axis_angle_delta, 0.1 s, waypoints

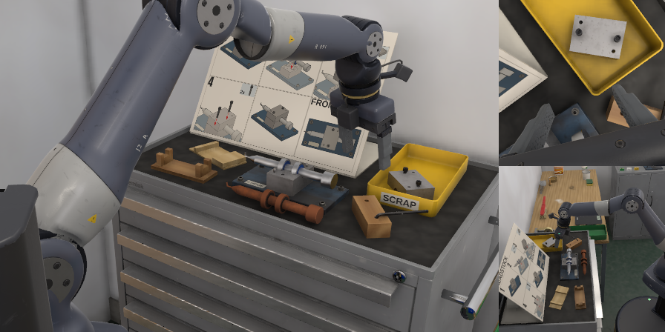R 410 -527 89, 15 -22 -97, -87 -50 -2, 79. Base. Camera -567 -170 526, 90 -13 -42, -14 -99 2

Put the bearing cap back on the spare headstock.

position: -0.5 -2.6 0.0; rotation: -0.26 -0.19 0.95 18.7
base: 0.0 0.0 0.0
